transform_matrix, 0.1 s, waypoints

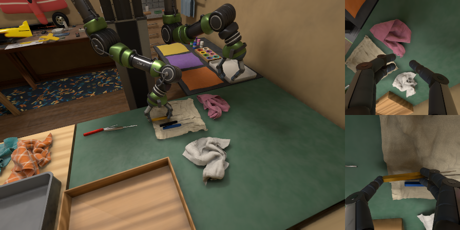R 435 33 49, 0 -1 -100, 1 100 -1, 76, tips 0 -49 145, 12 45 147, -12 44 147. L 466 365 222, 0 0 -100, 77 64 0, 28, tips 0 23 145, 12 -22 146, -12 -22 147. Base. Camera 985 -63 600, -69 21 -70, 32 95 -4
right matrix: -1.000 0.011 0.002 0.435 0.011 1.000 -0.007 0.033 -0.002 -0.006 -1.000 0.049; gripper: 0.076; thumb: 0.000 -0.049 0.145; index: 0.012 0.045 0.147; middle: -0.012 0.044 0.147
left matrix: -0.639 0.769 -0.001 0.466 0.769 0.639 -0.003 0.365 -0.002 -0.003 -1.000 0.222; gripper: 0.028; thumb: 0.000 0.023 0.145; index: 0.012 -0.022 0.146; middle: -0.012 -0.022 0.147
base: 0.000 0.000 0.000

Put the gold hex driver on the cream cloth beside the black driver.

right matrix: -1.000 0.024 0.001 0.436 0.024 1.000 -0.002 0.068 -0.001 -0.002 -1.000 0.040; gripper: 0.062; thumb: 0.000 -0.038 0.145; index: 0.012 0.036 0.146; middle: -0.012 0.036 0.146
left matrix: -0.639 0.769 -0.001 0.466 0.769 0.639 -0.003 0.364 -0.002 -0.003 -1.000 0.222; gripper: 0.029; index: 0.012 -0.023 0.146
